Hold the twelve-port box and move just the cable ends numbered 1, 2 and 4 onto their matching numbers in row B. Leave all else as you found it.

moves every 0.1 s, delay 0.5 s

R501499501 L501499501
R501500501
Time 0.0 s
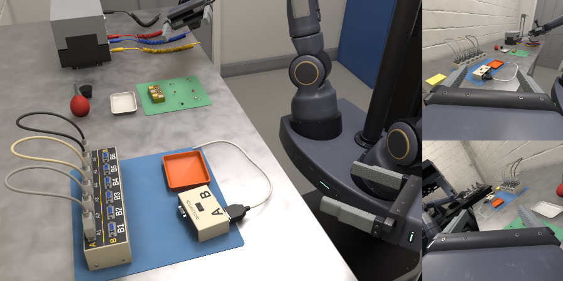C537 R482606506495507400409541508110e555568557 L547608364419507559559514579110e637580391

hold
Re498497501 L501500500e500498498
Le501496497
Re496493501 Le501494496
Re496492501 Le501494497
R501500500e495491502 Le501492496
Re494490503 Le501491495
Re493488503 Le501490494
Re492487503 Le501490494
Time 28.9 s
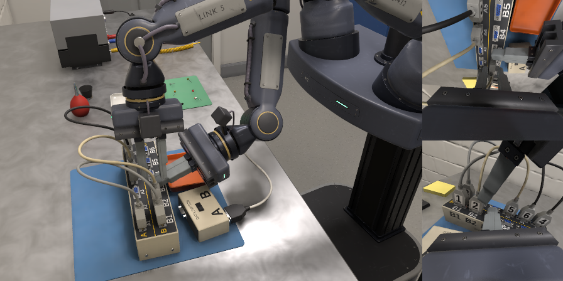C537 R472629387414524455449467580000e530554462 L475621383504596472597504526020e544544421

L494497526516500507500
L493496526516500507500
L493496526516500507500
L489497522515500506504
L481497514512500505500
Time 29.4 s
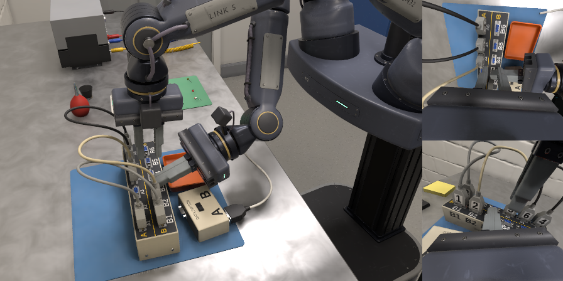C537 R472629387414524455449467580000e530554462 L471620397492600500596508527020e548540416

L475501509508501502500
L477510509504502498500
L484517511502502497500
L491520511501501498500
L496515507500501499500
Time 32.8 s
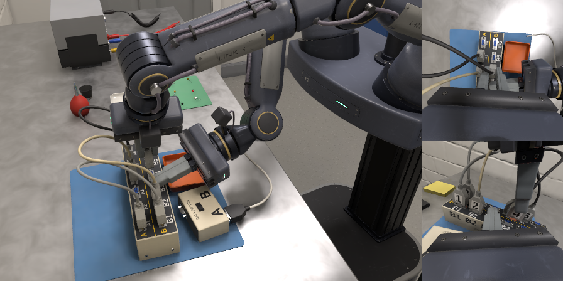C537 R472629387414524455449467580000e530554462 L470621398487593534596503527014e550548403

L501502500500500501500
L501505500
L500506500500499501500
L500509501
L500510500
L500513500
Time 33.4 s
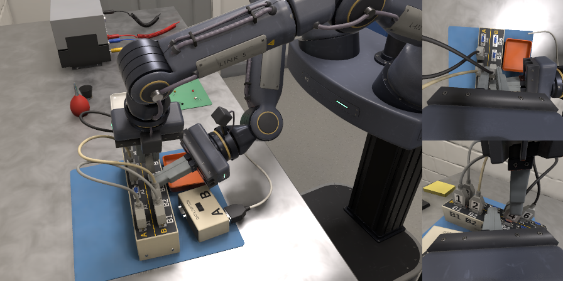C537 R472629387414524455449467580000e530554462 L470623397487593534596503527014e549549402

L500516500
L500516500
hold
L500510500
L500502500
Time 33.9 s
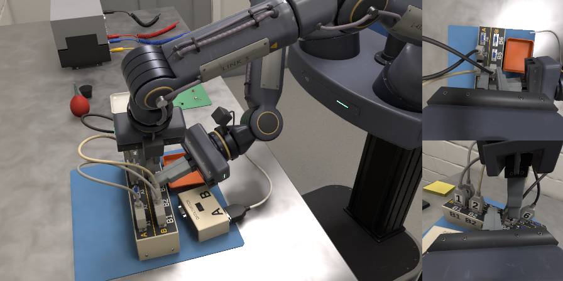C537 R472629387414524455449467580000e530554462 L470625397485593534596505528014e550549401

L500498500
hold
hold
hold
L500498500499500500510
L500498500500500500506
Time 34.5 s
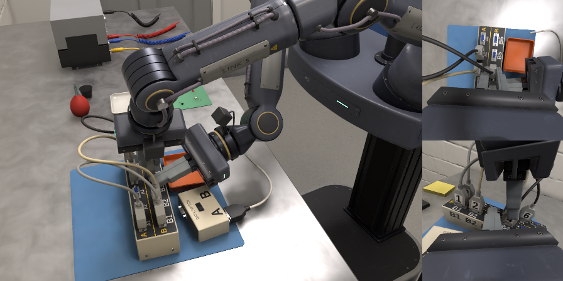C537 R472629387414524455449467580000e530554462 L470625397485593534596505528014e550549401

hold
hold
hold
hold
R505520504 L502494498
R504512503504500495500 L504483494
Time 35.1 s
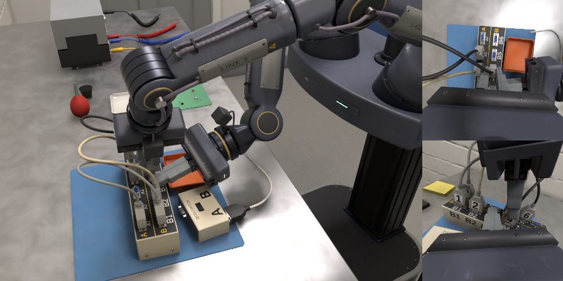C537 R472629387414524455449467580000e530554462 L470625397486593533596504528014e550549402

R504503502502500496500 L510476493499500503500e516478493
R504493502501500498500 L520478496497500508500
R510485505500500499500 L528482496496499512500
R524481512 L531488487496496514500
R528487523500500497500e508474508 L529497474498491512500
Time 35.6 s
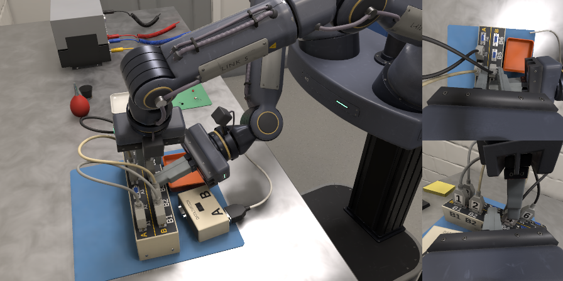C537 R472629387414525455449467579000e530554462 L470624397486593534596504528020e550549401

R517496534500500492500 L523504459499487509500
R500502542500501487500 L518507451500485507500
R488507547500502483500 L517508447500484507500
R483508547500502481500 L514512449500484507500
R481508548500501480500 L507519449499485507500
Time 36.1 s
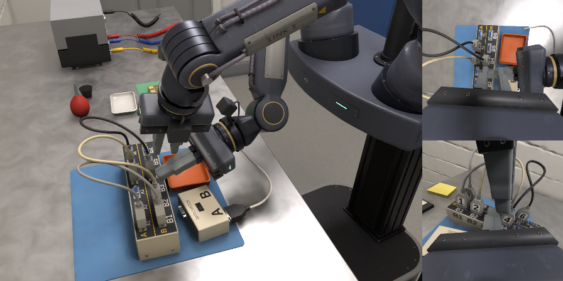C537 R477625389414526456449467579000e531547464 L480615392471591529593520530020e566530397

R481508547499501481500e478481544 L498526457499487506480
R482509547500502481500 L491526468500490505500
R484508544500502482500 L491521480500493503500
R487506536500501485500 L495511492
R491504525500500490500
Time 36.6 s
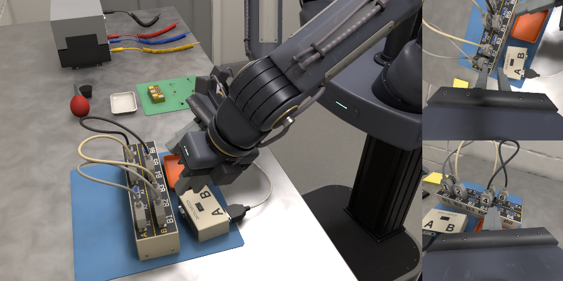C537 R477625409422545457444479580000e525534478 L490618368452586518579533552020e579527387

R496501513 L501499501
hold
R501500501500500500500
hold
hold
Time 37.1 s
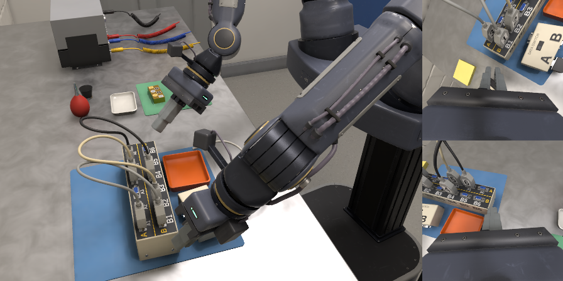C537 R469629431439567458442498581000e516526499 L487629353444582510568538563001e577537380

hold
hold
hold
hold
L501499502
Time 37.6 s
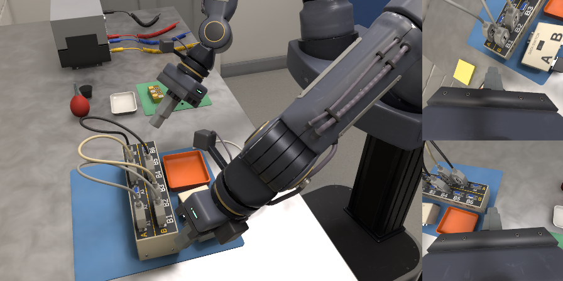C537 R467630434442570458442500581000e515525502 L488629353444582510568538563000e577537380

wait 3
R495506496 L495506503
R490513490 L489514506
R486518486 L484521508
R486517485 L484520509
R492512485 L488514511500500501500
R499505487 L493505512
R504500489 L497500513
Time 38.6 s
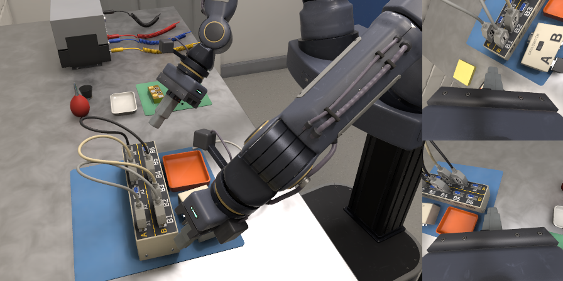C537 R467631433441569458442500581000e514526501 L487629353444582510567538563000e576537380

R503499488 L497499512
R499499488 L492499511
R494498488 L486499509501502500500
R488499488 L479499508
R484499487 L475499507
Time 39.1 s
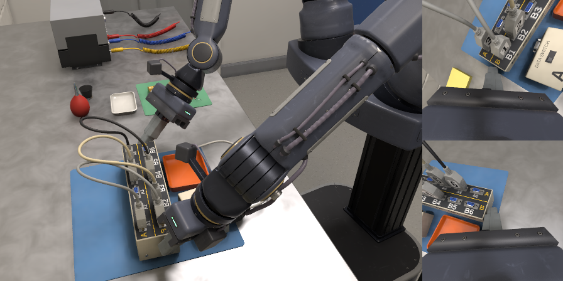C537 R461638426441570459442500582000e512534494 L480638358444582510567538563000e570544381

R481499486e503509487 L472499506
R481499486499498500500e504509485 L472499506
R481499486e504510484 L472499506
R481499487 L472499506
R485499487 L476499506
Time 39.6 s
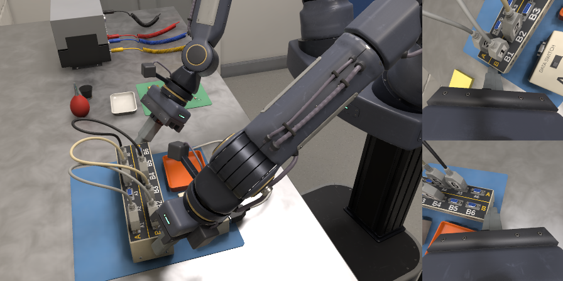C537 R458638424440570460444499583000e513535491 L477638357444583507567540563000e567545383

R490499488 L481499507
R496499489 L488499509
hold
hold
hold
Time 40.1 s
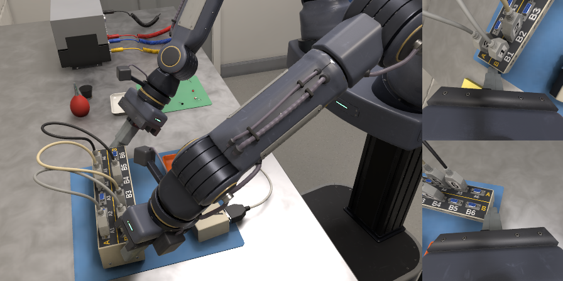C537 R446638421440570461444498583000e515538484 L464638354445583507567539563000e558555386

R502498500 L500499503
R502496510498497499500 L505496494
R509486518 L514484489
R518474525499498500518 L524470486501500501517
R527466525 L528460491
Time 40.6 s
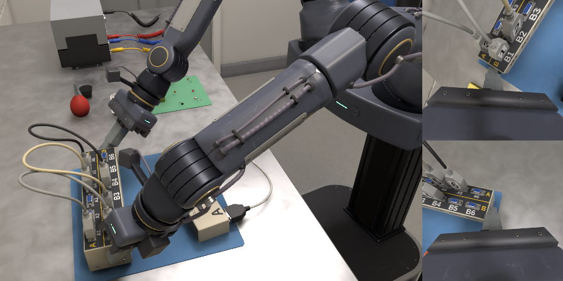C537 R442638420440570461444498583000e517540481 L460638353444583507567540563000e556560387

R529465525500500500540 L530459493500500500540
R525471520500500500540 L526464496500500499540
R520478516500500499540 L521472496500500499540
R512487510500500499540 L512483498
R505495504500500500528 L504493500500500500500
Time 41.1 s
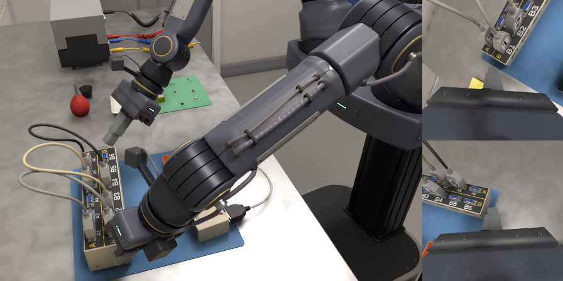C537 R445633426441570458442500581000e512534492 L465632349444582510568539563000e560556384

L500499501
hold
hold
hold
hold
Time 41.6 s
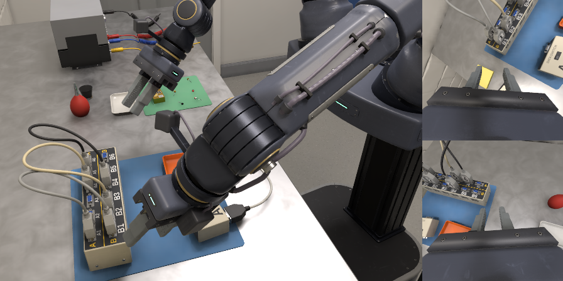C537 R456619435442569458442500581036e519520504 L476616347444582509567539563050e570541383

L501499501
hold
hold
hold
hold
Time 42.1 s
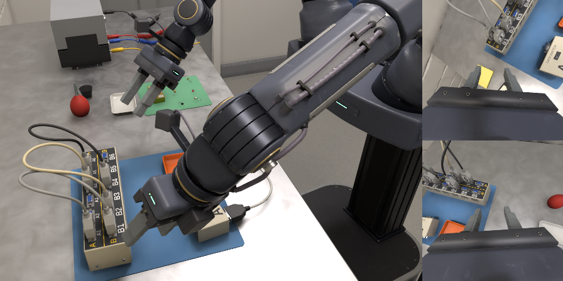C537 R456620435442569458442500581050e519520504 L476616347444582510567539563050e570541383

hold
hold
hold
hold
hold
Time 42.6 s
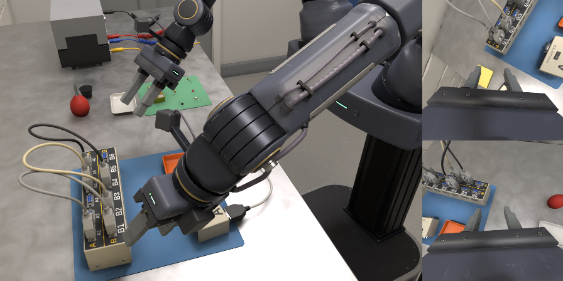C537 R456620435442569458442500581050e519520504 L476616347444582510567539563050e570541383

done
